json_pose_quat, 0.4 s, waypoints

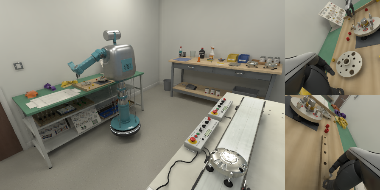R 548 -275 52, 0 0 -100, 50 87 0, 12, tips 15 28 125, 15 66 126, 7 43 74. L 479 356 165, 0 0 -100, -71 70 0, 25, tips 15 -19 125, 15 -75 125, 6 -44 74. Base. Camera -1534 1245 739, 62 -67 -41, -75 -66 -4
{"right": {"position": [0.548, -0.275, 0.052], "rotation": [0.001, -0.258, -0.966, -0.001], "gripper": 0.012, "thumb": [0.015, 0.028, 0.125], "index": [0.015, 0.066, 0.126], "middle": [0.007, 0.043, 0.074]}, "left": {"position": [0.479, 0.356, 0.165], "rotation": [0.001, 0.386, -0.923, -0.001], "gripper": 0.025, "thumb": [0.015, -0.019, 0.125], "index": [0.015, -0.075, 0.125], "middle": [0.006, -0.044, 0.074]}, "base": [0.000, 0.000, 0.000]}

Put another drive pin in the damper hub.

{"right": {"position": [0.547, -0.275, 0.052], "rotation": [0.000, -0.258, -0.966, 0.000], "gripper": 0.002, "thumb": [0.015, 0.035, 0.125], "index": [0.015, 0.058, 0.126]}, "left": {"thumb": [0.015, -0.019, 0.124], "index": [0.015, -0.074, 0.125], "middle": [0.006, -0.043, 0.073]}}
